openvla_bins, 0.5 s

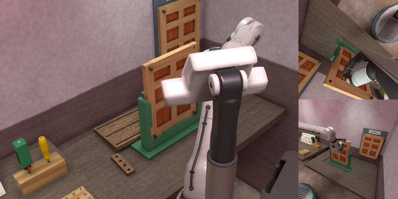R 215 -172 1535, -66 -20 72, 9 94 34, 0, tips 21 56 177, 34 76 178, 9 78 178, -15 61 79, -31 59 72. Base. Camera 1133, -5 -83 -55

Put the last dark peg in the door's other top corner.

147 104 140 142 118 151 0 128 128 128 128 128 128 128 128 128 128 128 128 128 128 128 128 128 128
